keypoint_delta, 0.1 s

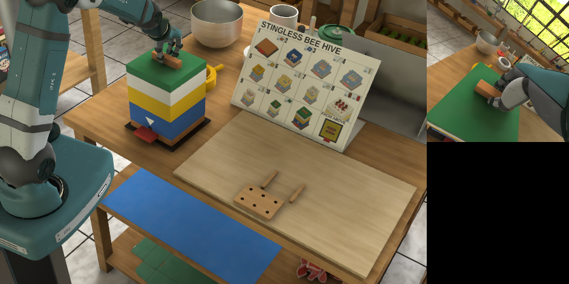R -109 800 1289, -10 99 11, 61 -3 79, 16, tips 15 29 124, 21 60 126, 4 61 125. Base. Camera 1053, 2 66 75, 100 -4 0

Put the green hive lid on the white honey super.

R500501499508499511491500488t503523492i499484494m500494498 B500500500
